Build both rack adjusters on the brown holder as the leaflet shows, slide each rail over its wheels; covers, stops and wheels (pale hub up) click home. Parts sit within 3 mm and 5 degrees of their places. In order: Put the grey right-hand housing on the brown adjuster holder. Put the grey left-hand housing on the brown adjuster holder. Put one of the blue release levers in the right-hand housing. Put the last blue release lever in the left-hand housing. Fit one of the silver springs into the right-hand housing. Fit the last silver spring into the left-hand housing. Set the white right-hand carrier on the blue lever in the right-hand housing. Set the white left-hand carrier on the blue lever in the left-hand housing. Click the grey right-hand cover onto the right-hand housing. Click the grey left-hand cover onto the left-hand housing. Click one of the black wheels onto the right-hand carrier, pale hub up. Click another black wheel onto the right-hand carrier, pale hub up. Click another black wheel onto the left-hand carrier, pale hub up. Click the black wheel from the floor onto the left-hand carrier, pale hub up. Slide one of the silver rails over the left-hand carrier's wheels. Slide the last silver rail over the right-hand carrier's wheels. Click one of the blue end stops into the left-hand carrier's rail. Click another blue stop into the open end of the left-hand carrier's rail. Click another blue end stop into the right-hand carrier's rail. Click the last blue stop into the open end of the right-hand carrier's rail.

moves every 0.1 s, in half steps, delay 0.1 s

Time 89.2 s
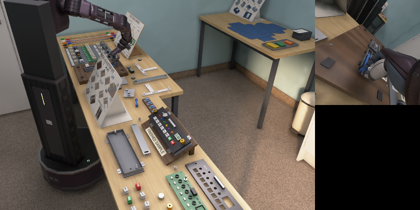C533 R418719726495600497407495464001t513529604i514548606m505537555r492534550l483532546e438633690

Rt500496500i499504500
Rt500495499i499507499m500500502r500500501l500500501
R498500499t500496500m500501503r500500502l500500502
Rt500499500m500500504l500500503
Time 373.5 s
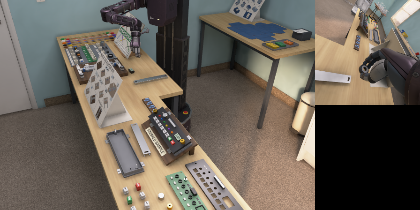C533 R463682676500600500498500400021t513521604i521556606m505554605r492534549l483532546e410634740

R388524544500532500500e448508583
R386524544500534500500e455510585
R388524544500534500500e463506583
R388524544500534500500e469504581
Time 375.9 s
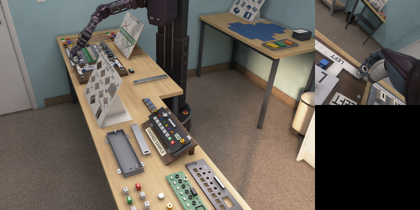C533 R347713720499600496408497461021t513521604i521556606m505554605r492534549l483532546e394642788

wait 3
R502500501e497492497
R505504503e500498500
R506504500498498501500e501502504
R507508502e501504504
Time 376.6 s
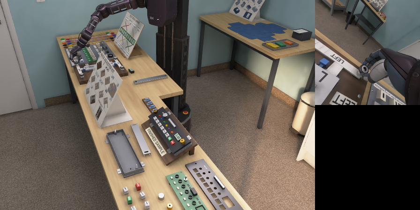C533 R348714720499600496408497461021t513521604i521556606m505554605r492534549l483532546e394642788

R505508503
R504508501
R504508501
R504508499
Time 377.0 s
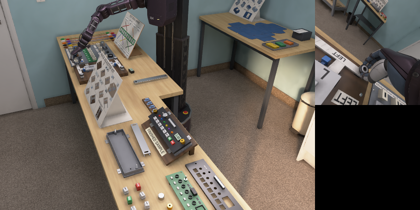C533 R348716720499600496408497460021t513521604i521556606m505554605r492534549l483532546e394643788

R502508499
R502508499
R502508499
R502508499
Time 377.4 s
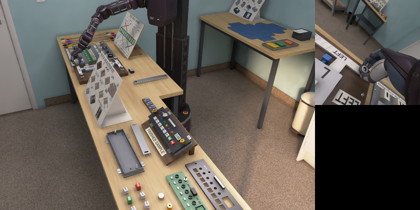C533 R348718720499600495408497460021t513521604i521556606m505554605r492534549l483532546e394644787

R502506501
R502498499
hold
R502500499
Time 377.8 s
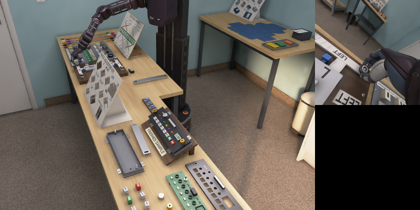C533 R348718720498600495408497460021t512521604i521556606m505554605r492534549l483532546e394644787

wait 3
Rt502520493i498490497m500491496
R504500501t501509498i499496499m500496499
Rt500499500i500501500m500501500
Rt500497500i500503500m500502500
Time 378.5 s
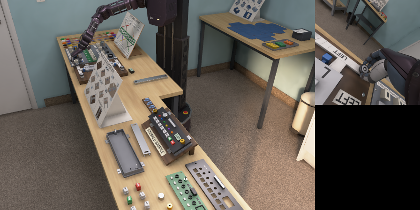C533 R349718720498600495408497460023t513521604i522557606m505556605r492534549l483532546e394644788

Rt500495500i500504500m500504500
Rt500495500i499506500m500506500r500500502l500500501
Rt500497500i499504499m500506500r500500503
Ri499501499m500503500l500501503
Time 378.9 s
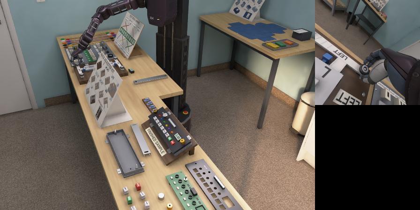C533 R349718720499600495408497460034t512516604i521563606m505562605r492534550l482532546e394644788

Rt500501500i499499500
R502494499r500500502l500501502
R502488499
R505482503r500500502l500500501
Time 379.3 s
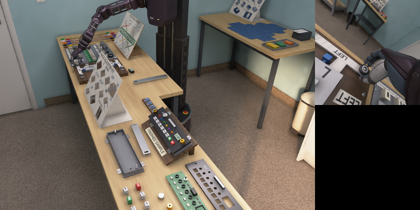C533 R349718720499600495408497460034t512516604i520562606m505563605r492534552l482533549e394644788

R509478504502500499500r500500502l500500501
R516482504504500499500
R522492504506500498500
R522500504r500499501
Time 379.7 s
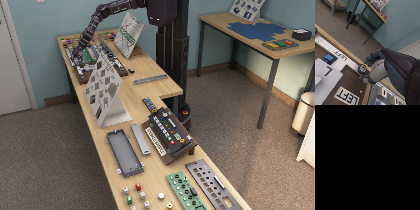C533 R351714721499600497408498460033t512517604i520562606m505563605r492534554l482533550e394642789

R516504504504500499500
R509502504
hold
hold
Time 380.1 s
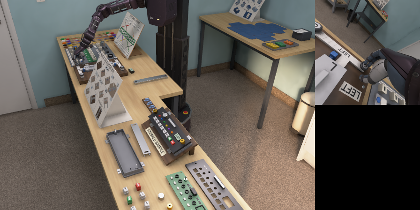C533 R353715722500600500408500460033t512517604i520562606m505563605r492533555l482533550e394642790

R502500499
R502502499
R504506501
R504508501
R504510501m501500500
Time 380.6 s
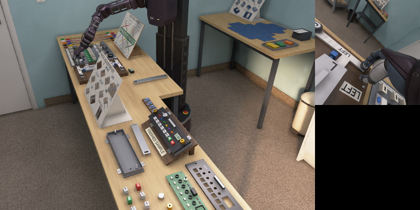C533 R353716722500600499408499460034t512517604i520562606m505563605r492533555l482533550e394642790

R504514501m501499500
R506518500
R506520500
R507524502
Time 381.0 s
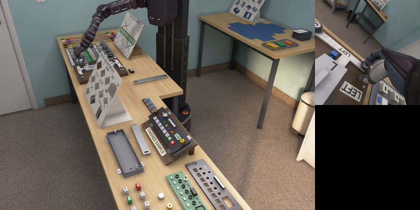C533 R353716722498600498408498460034t512517604i520563605m505563605r492533555l482533550e394643790

hold
R499502498500500500500
R501500498503500497500i499499500m500499501
R501502498
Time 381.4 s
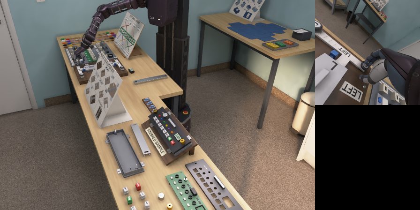C533 R353716722497600498408497460033t512517604i520562605m506562605r492533555l482533550e394643790

hold
hold
hold
R504498501501498498500t500498501i500501500m500502501
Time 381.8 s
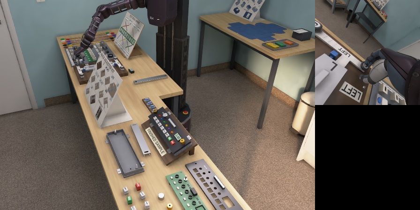C533 R353716722499600499408498460033t512517604i519562605m505562605r492533555l482533550e394643790

R504490501i501502500
R504478501t500499500
R502466499m500501500
R502460499m500500499
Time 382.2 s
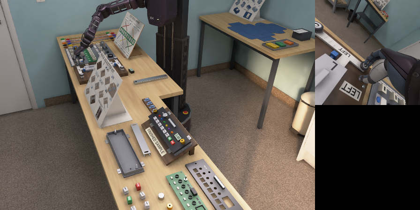C533 R353714722500600500409500460036t512515605i520563605m505564606r492533555l482533550e394642791

R502460499
R502468499
R501478502
R502488499
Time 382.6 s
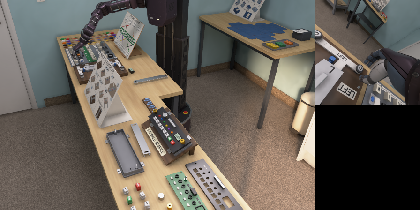C533 R353706722500600500409499460036t512515604i520564605m505563605r492533555l482533550e393638793

R502494499
hold
hold
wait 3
R525498493500494500500t500494500i500506500m500506500
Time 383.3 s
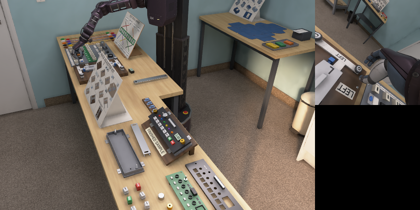C533 R353705722500600500408500460036t512515604i520564605m505563605r492533555l482533550e393638793

R548498487500484500500
R573498480500476500500m500505500
R592500472500468500500e500496506
R609500467499464498500
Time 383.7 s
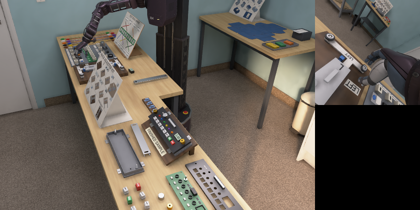C533 R362705719500600500413499451047t512510604i520569605m505569605r492533555l482533550e393638794

R615500466499460498500
R619500465500458500500
R621500464500458500500
R619500465499460498500e502508470
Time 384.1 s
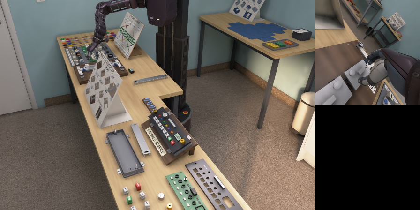C533 R388705711500600499433499426048t512509604i520570605m505570605r492533555l482533550e393640792

R619500465501460498500e502508462
R619500465501460498500e505512457
R617500465499460498500e507516452
R619500465499458498500e510516447
